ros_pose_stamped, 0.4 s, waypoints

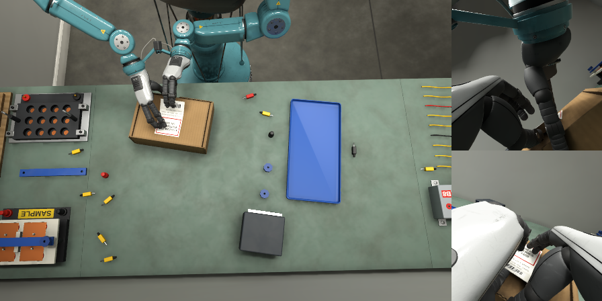R 487 27 83, 9 50 -86, 95 21 21, 96, tips 15 -12 122, 21 106 124, 4 106 125. L 470 48 110, 81 13 -57, -57 -9 -82, 27, tips 15 -22 124, 21 -64 125, 4 -64 125. Base. Camera 791 307 1007, -24 -6 -97, -26 96 0
right_pose: {position: {x: 0.4866, y: 0.0268, z: 0.0827}, orientation: {x: -0.585, y: -0.768, z: -0.232, w: 0.121}}
right_gripper: {position: 0.0960}
right_thumb: {thumb_x: 0.0149, thumb_y: -0.0121, thumb_z: 0.1225}
right_index: {index_x: 0.0215, index_y: 0.1059, index_z: 0.1241}
right_middle: {middle_x: 0.0044, middle_y: 0.1063, middle_z: 0.1250}
left_pose: {position: {x: 0.4703, y: 0.0477, z: 0.1097}, orientation: {x: -0.675, y: 0.576, z: -0.299, w: 0.351}}
left_gripper: {position: 0.0272}
left_thumb: {thumb_x: 0.0154, thumb_y: -0.0216, thumb_z: 0.1239}
left_index: {index_x: 0.0212, index_y: -0.0638, index_z: 0.1251}
left_middle: {middle_x: 0.0039, middle_y: -0.0637, middle_z: 0.1247}
base: {forward: 0.0000, left: 0.0000, turn_left: 0.000}

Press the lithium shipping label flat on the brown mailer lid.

right_pose: {position: {x: 0.4860, y: 0.0261, z: 0.0794}, orientation: {x: -0.586, y: -0.768, z: -0.226, w: 0.126}}
right_gripper: {position: 0.0880}
right_thumb: {thumb_x: 0.0159, thumb_y: -0.0072, thumb_z: 0.1233}
right_index: {index_x: 0.0214, index_y: 0.1062, index_z: 0.1245}
right_middle: {middle_x: 0.0014, middle_y: 0.1046, middle_z: 0.1257}
left_pose: {position: {x: 0.4567, y: 0.0451, z: 0.1108}, orientation: {x: -0.675, y: 0.576, z: -0.299, w: 0.351}}
left_gripper: {position: 0.0228}
left_thumb: {thumb_x: 0.0159, thumb_y: -0.0265, thumb_z: 0.1242}
left_index: {index_x: 0.0213, index_y: -0.0632, index_z: 0.1250}
left_middle: {middle_x: 0.0034, middle_y: -0.0633, middle_z: 0.1248}
